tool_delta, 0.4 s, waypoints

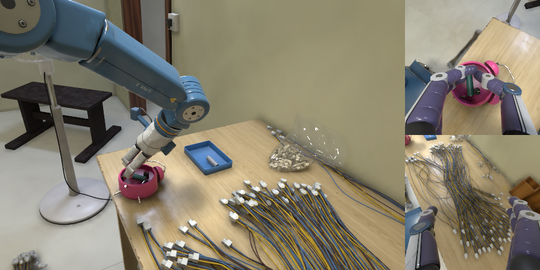R 340 194 -105, 14 68 72, 98 -17 -3, 126, tips 0 -75 146, 12 74 147, -12 74 147. L -146 398 550, -55 82 17, 45 12 88, 3, tips 0 11 141, 12 0 139, -12 -20 145. Camera 458, 2 48 87, 100 -5 0

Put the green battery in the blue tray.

R500500500500500500500 L500496491497475495511t500506503i500485506m500503501
